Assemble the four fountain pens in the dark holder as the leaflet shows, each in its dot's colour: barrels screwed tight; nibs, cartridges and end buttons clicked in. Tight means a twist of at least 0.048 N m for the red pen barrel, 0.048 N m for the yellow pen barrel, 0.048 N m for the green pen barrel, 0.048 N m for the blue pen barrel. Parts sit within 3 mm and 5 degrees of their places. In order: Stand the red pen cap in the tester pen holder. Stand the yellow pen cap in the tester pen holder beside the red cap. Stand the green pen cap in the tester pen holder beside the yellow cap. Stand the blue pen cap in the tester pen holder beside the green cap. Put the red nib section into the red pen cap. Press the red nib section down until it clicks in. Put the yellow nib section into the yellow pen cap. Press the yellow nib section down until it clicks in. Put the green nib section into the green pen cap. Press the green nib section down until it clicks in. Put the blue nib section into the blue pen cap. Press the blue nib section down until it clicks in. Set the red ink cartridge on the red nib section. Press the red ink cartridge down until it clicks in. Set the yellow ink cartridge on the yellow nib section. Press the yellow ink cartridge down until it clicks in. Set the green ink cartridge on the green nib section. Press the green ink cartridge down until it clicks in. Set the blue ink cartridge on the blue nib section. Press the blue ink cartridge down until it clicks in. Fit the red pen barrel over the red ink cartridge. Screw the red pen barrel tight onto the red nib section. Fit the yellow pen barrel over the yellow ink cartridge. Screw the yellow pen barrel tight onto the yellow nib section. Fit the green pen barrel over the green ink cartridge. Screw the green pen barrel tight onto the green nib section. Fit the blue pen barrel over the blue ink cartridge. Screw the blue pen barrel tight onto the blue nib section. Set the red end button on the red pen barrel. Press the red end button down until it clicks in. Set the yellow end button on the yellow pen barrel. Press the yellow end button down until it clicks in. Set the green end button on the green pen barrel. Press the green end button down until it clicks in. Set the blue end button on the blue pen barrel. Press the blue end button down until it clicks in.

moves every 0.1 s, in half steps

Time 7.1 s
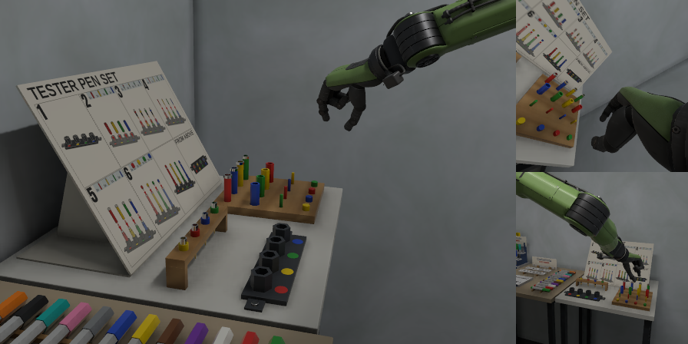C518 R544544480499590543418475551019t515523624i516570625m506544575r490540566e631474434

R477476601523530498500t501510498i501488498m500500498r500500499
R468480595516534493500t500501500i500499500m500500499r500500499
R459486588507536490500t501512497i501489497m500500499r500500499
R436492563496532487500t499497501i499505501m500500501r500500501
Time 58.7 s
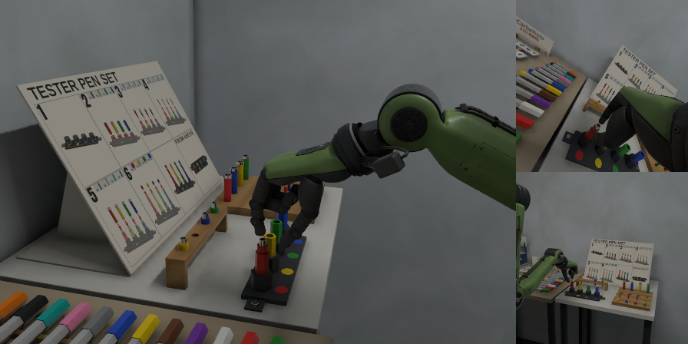C518 R512565391476597509409475533010t515529625i515565626m507544569r490541562e612546360

R504514499r500499504
R501512499r500499503
R501514499m499500502
R501518499
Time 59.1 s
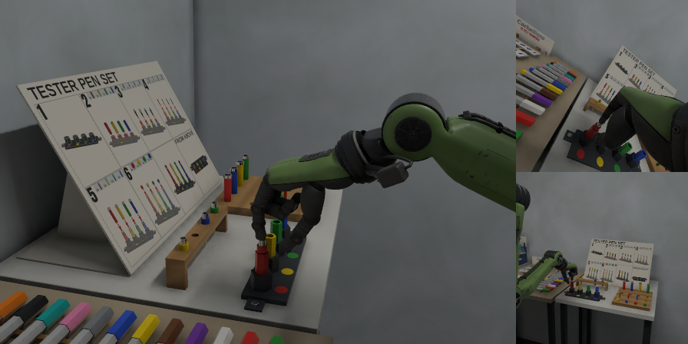C518 R512567391475596510409473533011t515529625i515566626m506544572r490540566e614546360

R504522499i500498499
R504528499m500499501
R504532499i500496499
R503530500i501495500
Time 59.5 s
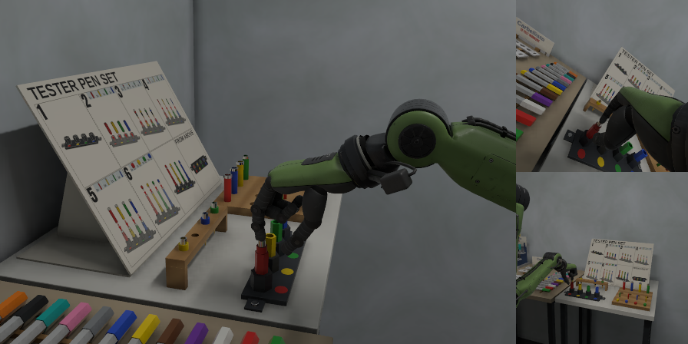C518 R512567391473596510410471533011t515529625i515568625m506543574r490540566e615545359

R503530500i501494500
R503530500
Ri501493499
Ri501492499
hold
Ri501491499
hold
R503528500t500498500
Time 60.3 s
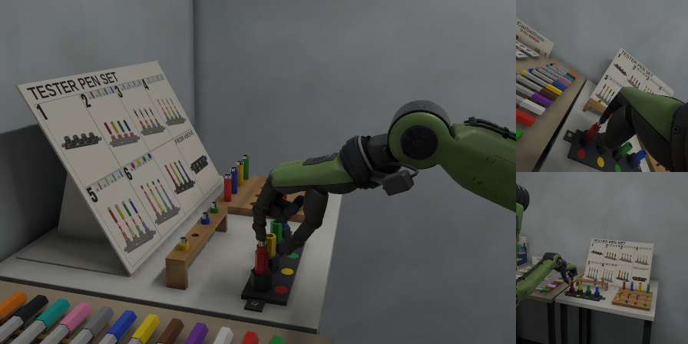C518 R512567391472595511410470533011t515529625i515567626m506543574r490540566e616545359

R503510500495500488500i501492498
R501490501495502486500
R493476504
R483468505497500491500i501492498
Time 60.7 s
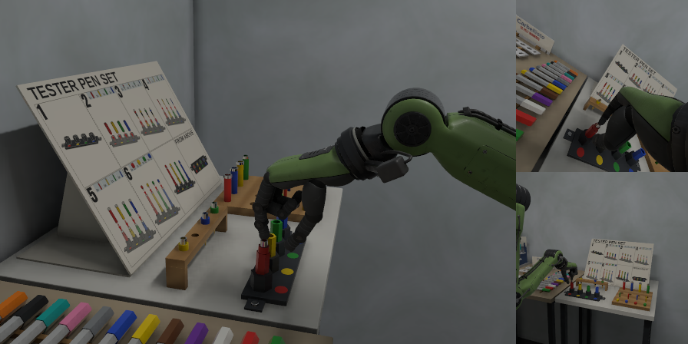C518 R512565391478597509409476534010t515528625i516561625m506543574r490540566e613546360

R461474509497500491500i500502500
R439484516496500490500i499506501
R413494524495500488500
R401502529496500487500m500500501
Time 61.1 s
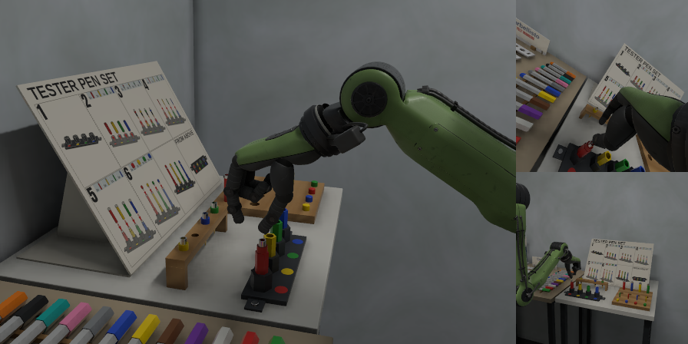C518 R501561394484599506408483534011t515528625i515564625m506543574r490540566e596548365

R400508531496498487500
R410514527496498487500
R431522520496500490500
R454530513497500494500
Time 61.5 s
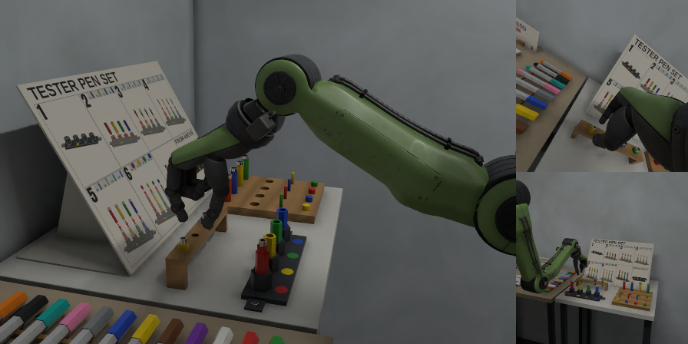C518 R483564399493600503406493534011t515528625i515565625m506543575r490540566e575544371

R479536506499500496500
R493536501499500496500
R500532500
R500524500
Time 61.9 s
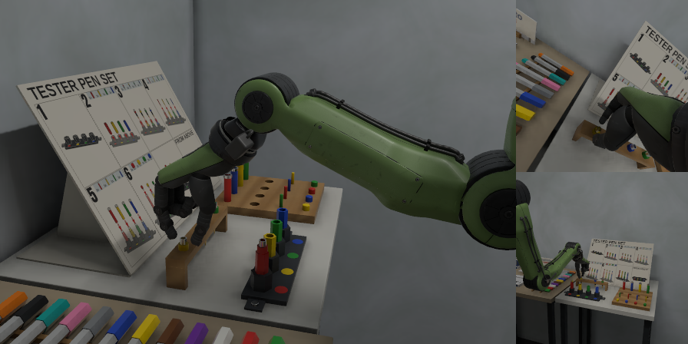C518 R480571400496600501406496534011t515528625i515565625m506543575r490540566e572544371

R500516500
hold
hold
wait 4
R501498499t500506500i500496500
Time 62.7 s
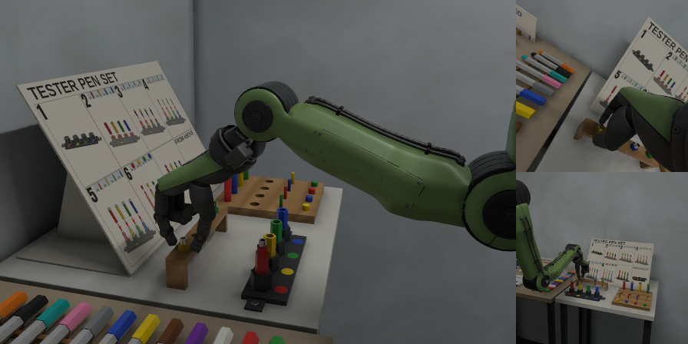C518 R480573400496600501406496534011t515528625i515565625m506543575r490540566e573544371

hold
R501498499t500506500i500496500
Rt500505500i500496500
Rt500505500i500496500
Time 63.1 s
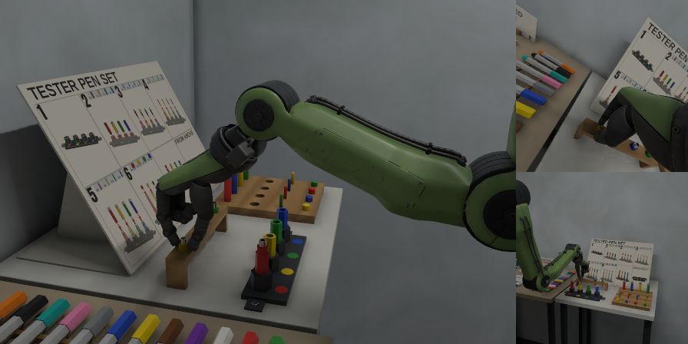C518 R480573400496600501406496534003t515534625i515561625m506543575r490540566e573544371

R500500500t500502499i500498499
Rt501506498i501494498m500500498r500500499
Rt501508497i501492497m500500497r500500497
Rm500500497
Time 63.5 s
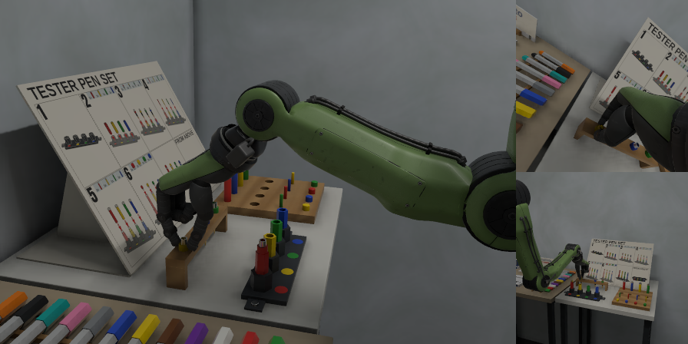C518 R480573400496600501406496534002t515535624i516560625m506543573r490540564e573544371

Rt501509498i501492498m500500497r500500497
Rm500500497r500500497
Rm500500497
R500498500t501508497m500500497r500500497
